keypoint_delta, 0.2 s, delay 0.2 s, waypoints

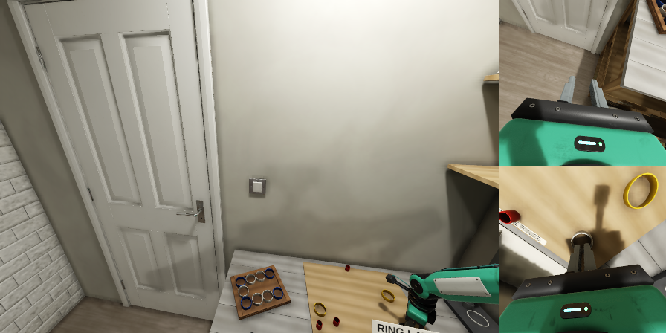R 595 789 411, 1 100 -1, 72 0 70, 7. L -330 741 177, -1 73 68, 100 1 1, 30. Base. Camera 1604, 0 35 94, 100 0 0

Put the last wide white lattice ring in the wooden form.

R499514501496500497502501503 L499500500 B500500500
